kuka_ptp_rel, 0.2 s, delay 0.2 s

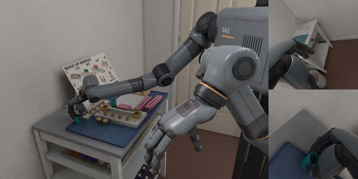R joints 31 21 -3 55 -5 -60 51, 682 -437 825, 0 0 -100, 74 -68 0, 22, tips 17 29 123, 25 67 125, 6 67 124, -13 40 61. L joints 5 0 -12 140 -7 -108 9, 453 203 1042, 0 0 -100, -100 0 0, 96, tips 17 13 122, 29 -106 123, 6 -107 125, -18 -107 121. Torso joints 712. Camera 627 522 1346, -24 -89 -38, -96 28 -4

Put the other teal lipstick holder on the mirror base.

R: PTP_REL {A1 -4.06, A2 0.05, A3 1.66, A4 9.86, A5 0.13, A6 -5.67, A7 -1.86}
R: GRIP(6.9)
R: SET_thumb({thumb_x -0.3, thumb_y -4.1, thumb_z 2.5})
R: SET_index({index_x 0.5, index_y 1.9, index_z 0.5})
R: SET_middle({middle_x 0.0, middle_y 1.5, middle_z 0.6})
R: SET_ring({ring_x 0.0, ring_y 1.0, ring_z -1.4})
